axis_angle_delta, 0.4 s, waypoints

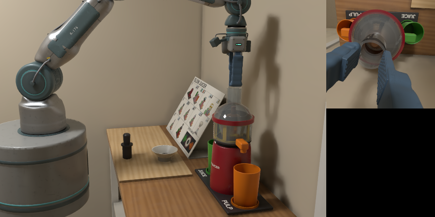R 564 -362 368, -3 -4 -100, 53 85 -5, 30. Camera -261 -1336 610, 48 84 -25, 87 -50 0

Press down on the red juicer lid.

position: 0.0 0.0 -1.0
